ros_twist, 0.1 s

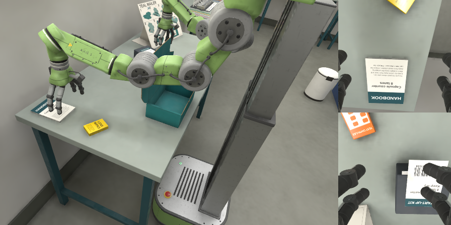R 468 -402 940, 0 0 -100, 31 95 0, 75, tips 19 -46 147, 18 45 146, -18 45 147, -18 -45 147. L 607 291 913, -1 0 -100, -5 100 0, 125, tips 18 70 146, 18 -71 147, -18 -70 147, -18 70 147. Base. Camera 50 838 1506, 18 -74 -65, -93 -35 13

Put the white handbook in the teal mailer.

right_twist: {linear: {x: 0.000, y: 0.000, z: 0.000}, angular: {x: 0.00, y: 0.00, z: 0.00}}
right_gripper: {position: 0.075}
right_thumb: {thumb_x: 0.000, thumb_y: 0.000, thumb_z: 0.000}
right_index: {index_x: 0.000, index_y: 0.000, index_z: 0.000}
right_middle: {middle_x: 0.000, middle_y: 0.000, middle_z: 0.000}
right_ring: {ring_x: 0.000, ring_y: 0.000, ring_z: 0.000}
left_twist: {linear: {x: 0.000, y: 0.000, z: 0.000}, angular: {x: 0.00, y: 0.00, z: 0.00}}
left_gripper: {position: 0.125}
left_thumb: {thumb_x: 0.000, thumb_y: 0.000, thumb_z: 0.000}
left_index: {index_x: 0.000, index_y: 0.000, index_z: 0.000}
left_middle: {middle_x: 0.000, middle_y: 0.000, middle_z: 0.000}
left_ring: {ring_x: 0.000, ring_y: 0.000, ring_z: 0.000}
cmd_vel: {linear: {x: 0.121, y: -0.011}, angular: {z: -0.06}}
